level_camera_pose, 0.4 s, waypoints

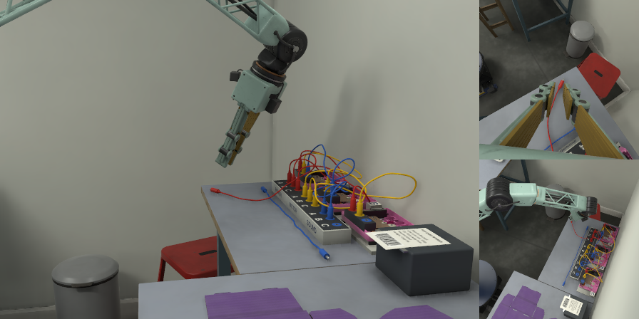R -34 276 1301, -42 88 22, 46 0 89, 21. Base. Camera 385, 0 21 98, 100 0 0
R491569575458588522546500589021 B500500500

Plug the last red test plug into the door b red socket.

R486576578445560558573500569021
